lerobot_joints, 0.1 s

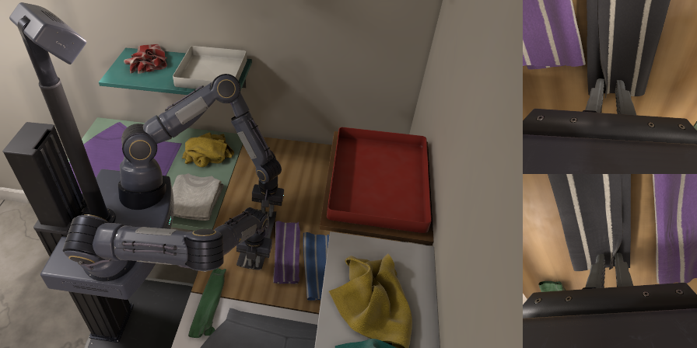R joints 0 81 36 83 -74 58 -15, 468 32 771, -3 0 -100, 100 -6 -3, 14. L joints 25 59 17 94 -60 41 -58, 477 263 772, -3 0 -100, -100 4 3, 17. Torso joints 564. Base. Camera 681 -927 2154, -13 70 -70, 99 16 -2
{"right_j1.pos": 0.3, "right_j2.pos": 81.4, "right_j3.pos": 35.5, "right_j4.pos": 82.7, "right_j5.pos": -73.8, "right_j6.pos": 58.2, "right_j7.pos": -15.0, "right_grip.pos": 13, "left_j1.pos": 25.2, "left_j2.pos": 58.7, "left_j3.pos": 16.9, "left_j4.pos": 94.3, "left_j5.pos": -59.7, "left_j6.pos": 40.6, "left_j7.pos": -57.9, "left_grip.pos": 16, "t1.pos": 564.1, "forward.pos": 0.0, "left.pos": 0.0, "turn_left.pos": 0.0}

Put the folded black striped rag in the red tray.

{"right_j1.pos": 0.2, "right_j2.pos": 80.9, "right_j3.pos": 35.7, "right_j4.pos": 82.7, "right_j5.pos": -73.3, "right_j6.pos": 58.5, "right_j7.pos": -15.3, "right_grip.pos": 21, "left_j1.pos": 25.2, "left_j2.pos": 58.3, "left_j3.pos": 17.5, "left_j4.pos": 94.0, "left_j5.pos": -59.0, "left_j6.pos": 41.5, "left_j7.pos": -58.6, "left_grip.pos": 21, "t1.pos": 564.3, "forward.pos": 0.3, "left.pos": 0.0, "turn_left.pos": 0.0}
